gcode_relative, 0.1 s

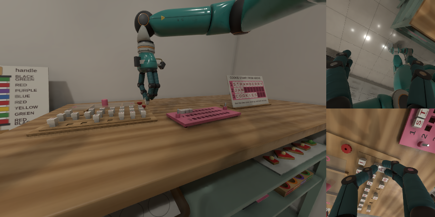R 493 -322 81, 0 1 -100, -100 6 0, 11, tips 0 -15 145, 12 11 145, -12 15 146. L 289 332 258, 0 0 -100, 0 -100 0, 126, tips 0 75 145, 12 -74 147, -12 -74 147. Base. Head -46 14. Camera 163 -67 135, 68 -70 -24, -72 -70 0

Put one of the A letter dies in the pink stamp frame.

T1 G91 G1 X-15.7 Y-18.5 Z-0.2 A0.0 B0.3 C0.6 S0.0
